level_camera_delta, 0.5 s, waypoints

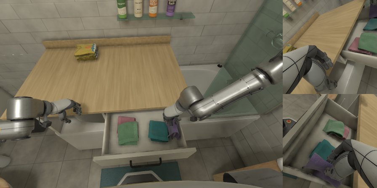R 184 664 312, 35 94 -4, -93 35 10, 6, tips 17 39 134, 25 61 135, 7 62 135, -11 57 132. L -350 588 309, -2 100 -4, -50 -5 -87, 39, tips 14 -23 135, 25 -79 135, 7 -79 135, -12 -79 131. Base. Head -5 52. Camera 1511, 0 79 61, 100 0 0

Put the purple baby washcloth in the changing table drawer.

R476523503500500496494t501514495i499493498m500496498r500500500 L500500500500500500500t500499500i500501500m500501500r500501500
